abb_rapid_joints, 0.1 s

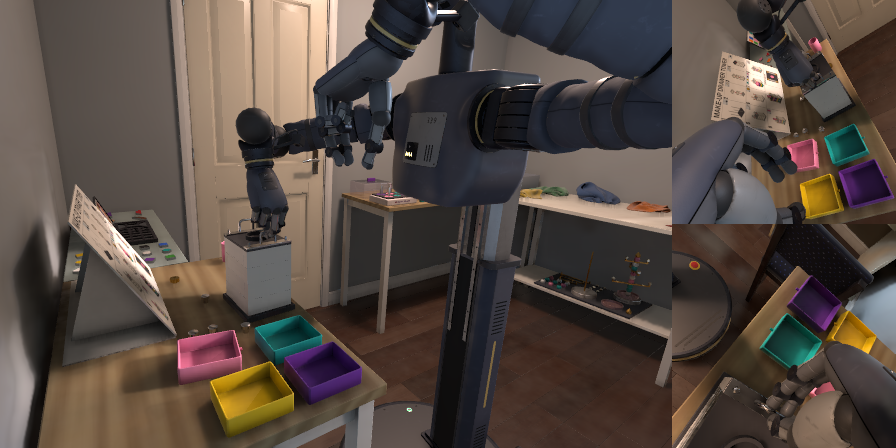R joints 74 32 -75 105 86 -90 -29, 446 -92 208, 4 -42 -91, -18 89 -42, 1, tips 15 38 124, 24 54 125, 6 54 125, -10 42 56, -22 42 51. L joints 95 74 -70 115 118 -78 -24, 420 249 397, 0 0 -100, -34 94 0, 26, tips 15 -26 124, 24 -67 125, 6 -67 125, -10 -40 66, -21 -39 60. Torso joints 757. Base. Camera 649 680 437, -41 -87 -26, -91 42 3
T_ROB_R: MoveAbsJ [73.8,31.9,-74.9,105.2,86.2,-89.8,-29.3], vmax, fine, tool0;
T_ROB_R: g_MoveTo 1.1;
T_ROB_R: Set_thumb [14.8,38.0,124.1];
T_ROB_R: Set_index [23.5,53.9,125.5];
T_ROB_R: Set_middle [5.9,54.2,125.2];
T_ROB_R: Set_ring [-9.8,41.9,56.0];
T_ROB_R: Set_little [-22.0,42.1,50.8];
T_ROB_L: MoveAbsJ [95.0,73.8,-69.8,115.2,118.1,-78.2,-24.5], vmax, fine, tool0;
T_ROB_L: g_MoveTo 26.1;
T_ROB_L: Set_thumb [14.7,-26.0,124.3];
T_ROB_L: Set_index [23.9,-67.0,125.4];
T_ROB_L: Set_middle [6.4,-67.3,125.0];
T_ROB_L: Set_ring [-9.7,-40.3,66.2];
T_ROB_L: Set_little [-21.1,-38.8,59.8];
Set_torso [756.8];
Set_base [0.0,0.0,0.0];

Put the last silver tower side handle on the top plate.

T_ROB_R: MoveAbsJ [73.9,31.9,-74.8,105.2,86.5,-90.0,-29.2], vmax, fine, tool0;
T_ROB_R: g_MoveTo 0.0;
T_ROB_R: Set_thumb [16.9,54.6,118.0];
T_ROB_R: Set_index [21.9,46.3,122.5];
T_ROB_R: Set_middle [5.4,46.7,121.4];
T_ROB_R: Set_ring [-9.9,41.7,56.3];
T_ROB_R: Set_little [-21.7,42.2,50.7];
T_ROB_L: Set_thumb [14.9,-25.9,124.3];
T_ROB_L: Set_index [23.8,-67.0,125.4];
T_ROB_L: Set_middle [6.2,-68.2,125.0];
T_ROB_L: Set_ring [-9.8,-40.6,66.1];
T_ROB_L: Set_little [-20.8,-38.7,59.8];
Set_base [0.1,0.0,0.0];
